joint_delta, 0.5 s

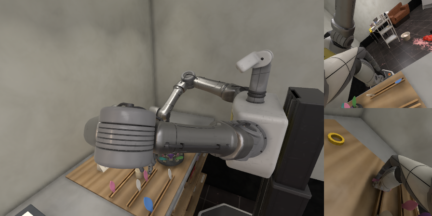R joints 94 41 -104 108 91 -101 171, 588 -193 28, -9 -5 -99, 1 -100 5, 1, tips 17 39 135, 17 65 136, 7 47 80, -11 44 71. L joints 109 82 -119 107 -46 105 32, 384 350 201, -15 0 -99, 99 0 -15, 7, tips 16 -34 134, 16 -67 136, 7 -47 80, -11 -44 71. Torso joints 628. Base. Camera 101 726 641, 44 -81 -38, -88 -47 -3

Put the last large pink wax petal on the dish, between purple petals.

R514501493504511505499499t501507498i501493498m500500494r500500495 L499500500501499498500501t501500500i501500500m500500500r500500500 T501 B500500500
